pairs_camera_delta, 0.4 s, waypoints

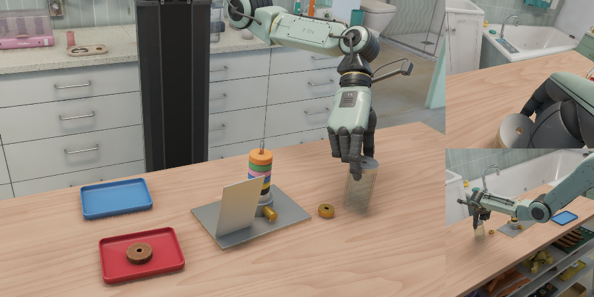R 295 35 952, 22 92 32, -56 39 -73, 34, tips 19 19 148, 19 92 150, 8 53 86, -14 48 76. Camera 1438, 3 -88 -48

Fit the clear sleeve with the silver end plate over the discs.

position x=+1 y=-37 z=-21 grip=-15 thumb thumb_x=+1 thumb_y=+14 thumb_z=-2 index index_x=+2 index_y=-13 index_z=-2 middle middle_x=+0 middle_y=+0 middle_z=-6 ring ring_x=+0 ring_y=+1 ring_z=-5
